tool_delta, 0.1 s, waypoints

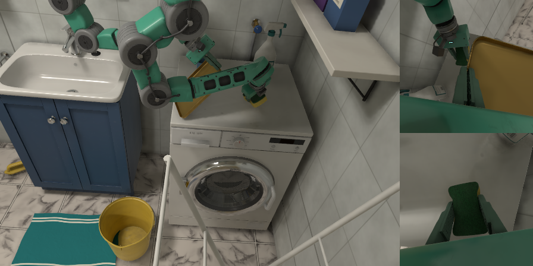R 292 750 1031, 14 84 52, 76 -43 48, 49. L 135 629 1028, 77 59 -22, -63 75 -19, 3. Base. Camera 1667, 6 69 72, 100 -8 0

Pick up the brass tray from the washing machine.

R505467485500496481498 L527496434525500512498 B500500500
